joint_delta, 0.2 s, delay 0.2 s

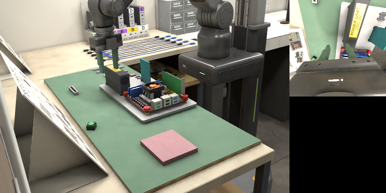R joints -9 42 84 0 54 89, 578 17 141, 0 -1 -100, -98 -19 0, 50. Torso joints 483. Base. Camera 966 997 483, -43 -80 -41, -87 50 -6

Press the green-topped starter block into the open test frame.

R449573390499537381492 B500500500
